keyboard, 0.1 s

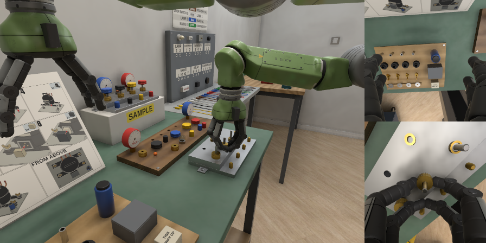R 132 294 568, 0 100 0, 98 0 19, 18, tips 18 -17 146, 18 17 145, -18 4 141, -18 -6 141. L -215 110 339, 0 100 0, 59 0 81, 126, tips 18 74 147, 18 -74 147, -18 -74 147, -18 74 147. Base. Camera 323, 0 35 94, 100 0 0

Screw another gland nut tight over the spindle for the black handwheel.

R> a4 w1 e12 x15
